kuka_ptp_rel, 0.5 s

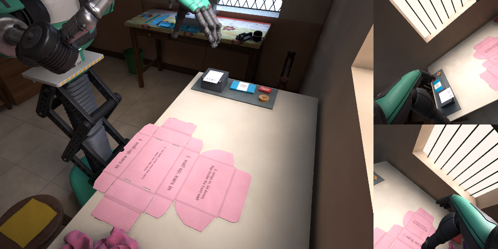R joints 89 18 -51 78 48 -101 42, 591 -73 462, 0 0 -100, 100 0 0, 96, tips 15 -12 123, 21 106 124, 4 106 125, -13 107 122, -28 104 102. L joints 12 109 14 127 95 -68 43, 402 292 432, 0 0 -100, -100 0 0, 96, tips 15 12 123, 21 -106 124, 4 -106 125, -13 -107 122, -28 -104 102. Torso joints 344. Base. Camera 802 -658 697, -28 70 -66, 93 37 0

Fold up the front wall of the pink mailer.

R: PTP_REL {A1 0.01, A2 0.00, A3 0.00, A4 0.15, A5 0.00, A6 -0.10, A7 0.09}
L: PTP_REL {A1 0.35, A2 -0.26, A3 -0.21, A4 0.10, A5 -0.09, A6 -0.21, A7 -0.04}
SET_base({forward 5.4, left -3.1, turn_left -0.60})
